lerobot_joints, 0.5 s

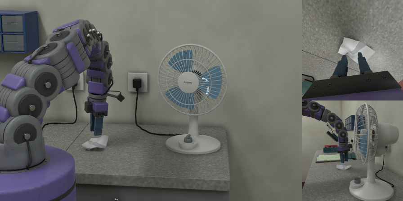R joints 25 21 -26 11 29 21 -130, 657 133 64, 4 12 -99, -63 -77 -11, 33. Torso joints 145. Base. Camera -923 -821 638, 88 40 -24, 42 -91 0
{"j1.pos": 25.3, "j2.pos": 21.3, "j3.pos": -25.6, "j4.pos": 10.5, "j5.pos": 28.5, "j6.pos": 20.9, "j7.pos": -129.6, "grip.pos": 35, "t1.pos": 144.6, "forward.pos": 0.0, "left.pos": 0.0, "turn_left.pos": 0.0}

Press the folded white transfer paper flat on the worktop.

{"j1.pos": 35.6, "j2.pos": 22.5, "j3.pos": -30.1, "j4.pos": 8.2, "j5.pos": 31.6, "j6.pos": 21.9, "j7.pos": -150.8, "grip.pos": 10, "t1.pos": 144.6, "forward.pos": 0.0, "left.pos": 0.0, "turn_left.pos": 0.0}
